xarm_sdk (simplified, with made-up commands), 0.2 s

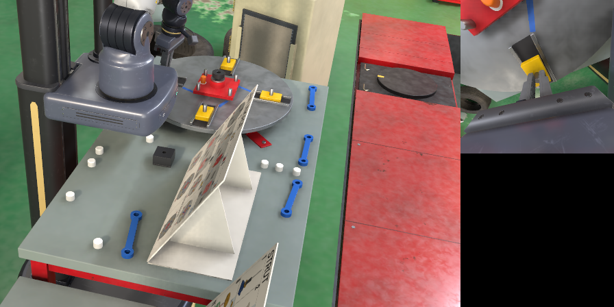R 85 300 98, -14 4 -99, -19 -98 -1, 11. Base. Camera 546 -1459 1011, -11 82 -56, 98 19 9
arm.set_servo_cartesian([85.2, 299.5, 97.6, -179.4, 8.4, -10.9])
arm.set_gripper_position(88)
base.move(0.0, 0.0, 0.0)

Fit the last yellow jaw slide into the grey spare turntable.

arm.set_servo_cartesian([85.6, 298.9, 97.1, -179.4, 8.4, -11.0])
arm.set_gripper_position(3)
base.move(0.1, 0.0, 0.0)
